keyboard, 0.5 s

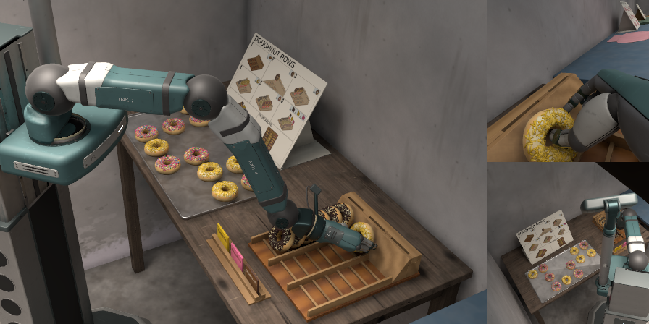R 319 1067 1185, 67 58 46, 62 -9 -78, 19, tips 15 23 124, 15 70 125, 6 43 69. Base. Camera 1903, 1 57 82, 100 -1 0

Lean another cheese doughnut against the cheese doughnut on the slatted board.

> a27 r28 s5 k1 index 0 1 0 middle 0 -1 2
